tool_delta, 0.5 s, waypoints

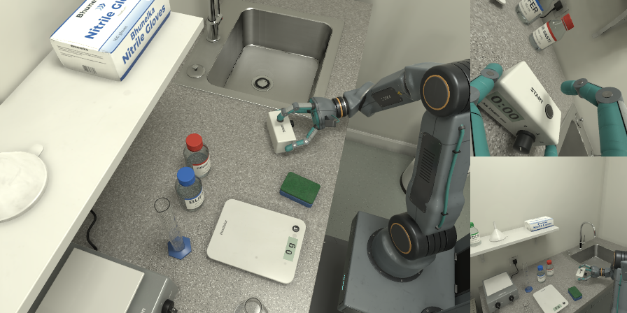R 133 786 634, -96 21 -17, -25 -49 84, 100, tips 0 -74 146, 24 13 144, -60 41 146. Camera 865, 0 83 55, 100 0 0

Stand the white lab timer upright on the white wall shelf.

R549527489500500500484t500517503i500500500m519474502
